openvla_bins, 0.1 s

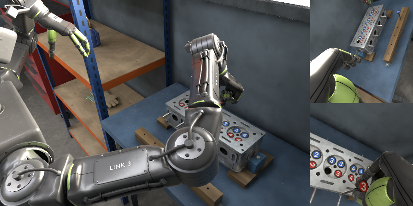R 202 11 765, -8 87 49, 91 -14 40, 0, tips 15 34 123, 17 52 125, 7 45 64, -10 42 58, -22 41 52. L -293 -165 830, 6 80 59, -100 3 6, 96, tips 15 12 123, 21 -106 124, 4 -106 125, -13 -107 122, -28 -104 102. Base. Camera 718, -6 -80 -60

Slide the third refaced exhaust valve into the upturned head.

133 119 142 126 128 130 0 128 128 128 128 128 128 128 128 128 128 128 128 128 128 128 128 128 128 128 128 128 255 128 128 128 128 128 128 128 128 128 128 128 128 128 128 128 128 128 128
